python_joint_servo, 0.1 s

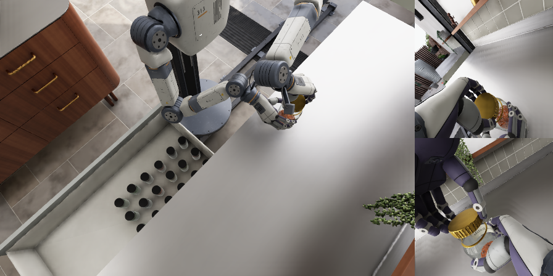R joints 14 12 -32 125 -12 -65 103, 559 -34 954, 58 71 -40, 77 -63 1, 70, tips 16 5 125, 21 91 126, 4 91 125, -12 91 121, -28 88 110. L joints 108 -5 -100 75 78 -112 129, 562 -40 1039, 6 8 -99, -56 -82 -10, 59, tips 16 -10 124, 21 -82 126, 4 -84 126, -13 -77 121, -28 -78 109. Torso joints 651. Camera 623 -508 1750, -26 23 -94, 73 68 -4
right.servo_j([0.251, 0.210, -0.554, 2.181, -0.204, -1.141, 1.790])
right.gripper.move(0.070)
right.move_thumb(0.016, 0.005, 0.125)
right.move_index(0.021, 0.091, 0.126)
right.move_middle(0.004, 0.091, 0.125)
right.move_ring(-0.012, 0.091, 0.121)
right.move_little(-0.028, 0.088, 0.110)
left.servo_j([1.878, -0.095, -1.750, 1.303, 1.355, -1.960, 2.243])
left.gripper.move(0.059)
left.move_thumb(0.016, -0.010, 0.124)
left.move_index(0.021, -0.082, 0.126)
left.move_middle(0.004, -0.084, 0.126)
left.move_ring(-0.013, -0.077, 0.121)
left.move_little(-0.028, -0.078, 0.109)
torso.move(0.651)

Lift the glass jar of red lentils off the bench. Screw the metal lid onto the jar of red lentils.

right.servo_j([0.249, 0.211, -0.554, 2.177, -0.203, -1.141, 1.790])
right.gripper.move(0.056)
right.move_thumb(0.016, 0.051, 0.115)
right.move_index(0.020, 0.066, 0.124)
right.move_middle(0.005, 0.077, 0.124)
right.move_ring(-0.012, 0.084, 0.121)
left.servo_j([1.872, -0.110, -1.776, 1.305, 1.335, -1.968, 2.252])
left.gripper.move(0.044)
left.move_thumb(0.018, -0.054, 0.112)
left.move_index(0.020, -0.056, 0.121)
left.move_middle(0.005, -0.067, 0.122)
left.move_ring(-0.012, -0.072, 0.121)
